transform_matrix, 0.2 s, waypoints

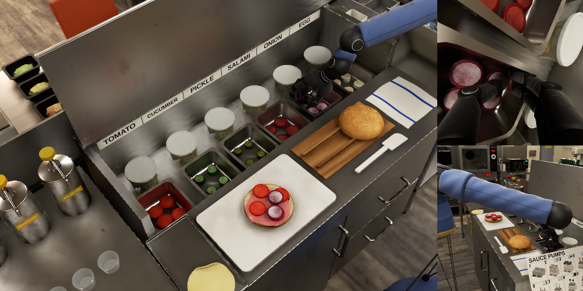R 846 -349 50, 52 1 -85, 85 3 52, 4, tips 0 -13 177, 15 14 178, -15 12 178. Base. Camera 338 897 1369, 39 -51 -77, -84 -53 -7
matrix: -0.030 0.852 0.522 0.846 1.000 0.030 0.009 -0.349 -0.008 0.522 -0.853 0.050; gripper: 0.004; thumb: 0.000 -0.013 0.177; index: 0.015 0.014 0.178; middle: -0.015 0.012 0.178
base: 0.000 0.000 0.000

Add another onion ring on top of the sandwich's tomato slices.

matrix: -0.039 0.848 0.529 0.839 0.999 0.037 0.014 -0.350 -0.007 0.529 -0.849 0.069; gripper: 0.000; thumb: 0.000 -0.011 0.176; index: 0.015 0.012 0.178; middle: -0.015 0.011 0.177
